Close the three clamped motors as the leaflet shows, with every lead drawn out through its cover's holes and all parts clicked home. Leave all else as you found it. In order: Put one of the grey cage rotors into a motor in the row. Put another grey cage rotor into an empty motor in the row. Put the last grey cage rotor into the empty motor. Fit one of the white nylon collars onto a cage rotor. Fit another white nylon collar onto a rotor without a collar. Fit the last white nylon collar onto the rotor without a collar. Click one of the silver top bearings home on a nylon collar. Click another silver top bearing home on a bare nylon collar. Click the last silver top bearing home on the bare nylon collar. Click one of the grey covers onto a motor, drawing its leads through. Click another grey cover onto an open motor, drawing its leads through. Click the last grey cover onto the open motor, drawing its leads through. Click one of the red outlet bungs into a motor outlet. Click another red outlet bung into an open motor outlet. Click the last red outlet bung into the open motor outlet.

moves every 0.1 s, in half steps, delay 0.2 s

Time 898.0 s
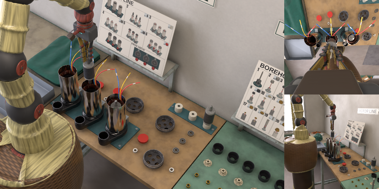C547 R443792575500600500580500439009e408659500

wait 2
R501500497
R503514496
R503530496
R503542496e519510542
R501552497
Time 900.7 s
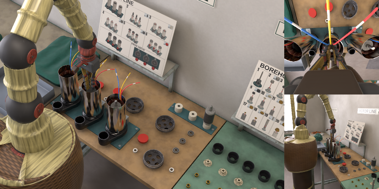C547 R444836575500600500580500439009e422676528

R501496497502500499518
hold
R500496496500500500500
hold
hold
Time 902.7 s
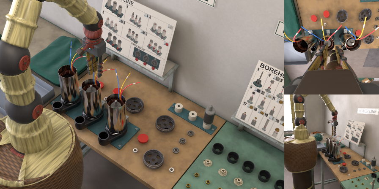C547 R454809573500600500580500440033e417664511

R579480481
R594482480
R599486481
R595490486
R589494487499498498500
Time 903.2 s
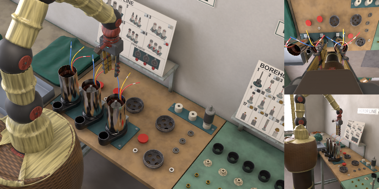C547 R474805570499600501580501439037e425665510

R584498490
R582502491
R583504493
R590508494
R601512492
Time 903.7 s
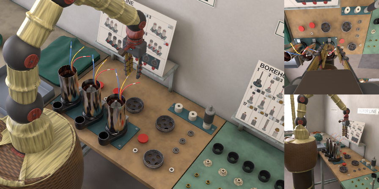C547 R499805568499600500580501440037e437670513

R607516491
R610520492
R608522493501498497500
R608524493
R605526492
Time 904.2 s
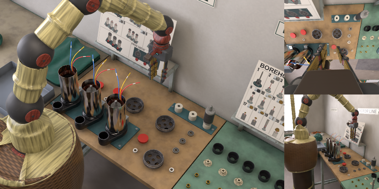C547 R525810566499600500580501441037e455680518

R606528494
R605528495
R603530496
R605532495
R602532494
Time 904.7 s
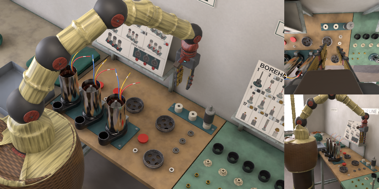C547 R554818565499600500581501441037e474696520

R600536495
R594544496
R580556497
R556566499501498497500
R531564499
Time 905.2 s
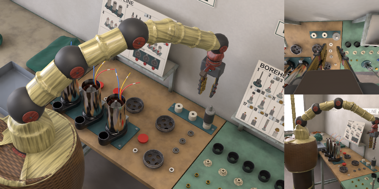C547 R580830563499600500581501441037e492721522

R512546500
R503524501
hold
hold
hold
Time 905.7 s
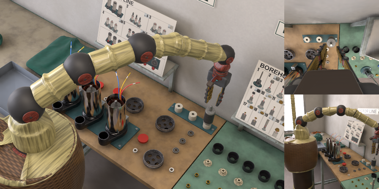C547 R585841563500600500581500442037e496732522

hold
hold
R497504502
R497512502
R497522504
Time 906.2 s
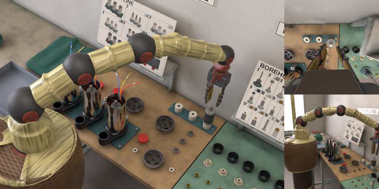C547 R585842564500600500581500442037e496733522

R498528505
R497532504
R497528502
R495522498
R495514498
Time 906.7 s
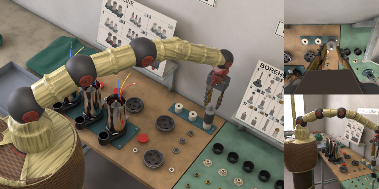C547 R586849565500600500581500442037e497739524

R496506497
hold
hold
R496496500500500500463
hold
hold
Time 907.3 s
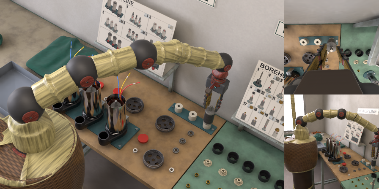C547 R586852565500600500581500442037e498741524

hold
hold
hold
hold
hold
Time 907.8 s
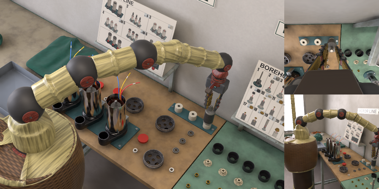C547 R586852565500600500581500442018e498741524

hold
hold
hold
hold
R496484497
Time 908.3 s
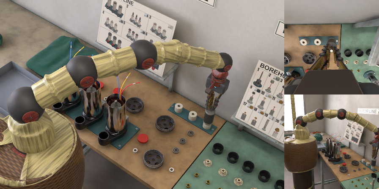C547 R586852565500600500581500442010e498741524

R495470498
R496442500
R496414500
R491390500
R482386501
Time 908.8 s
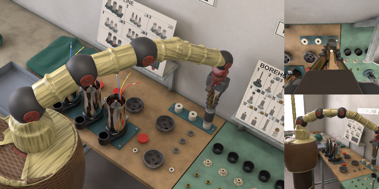C547 R586845565500600500581500442010e496734523

R472386507
R456392511
R437402514
R419412519500502500500
R407422522
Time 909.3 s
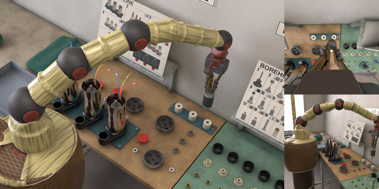C547 R577819567500600500581500442010e487713522

R402430522
R400434521
R401438523
R399438524
R398440522
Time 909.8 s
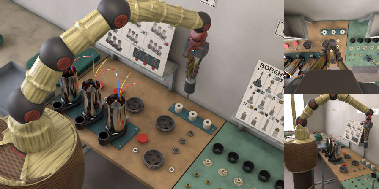C547 R549802573501600501581500441010e469691521

R398440522
R396442523e440468499
R396444523
R396446523
R396444523
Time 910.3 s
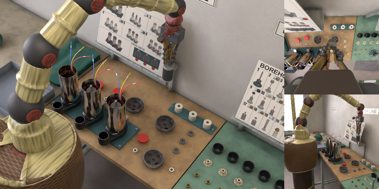C547 R523790579501600500581500441010e450677519

R394448522
R393452521
R393454521
R392456519
R392460519501502502500
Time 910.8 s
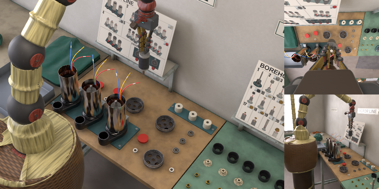C547 R498780584501600500581500441010e432667514

R391462517
R391466517
R391470514
R391476514
R390484515
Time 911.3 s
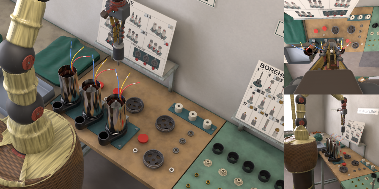C547 R470773589501600501580500440010e417662507

R391488517
R390496515
R390500515
R389508514
R390514515
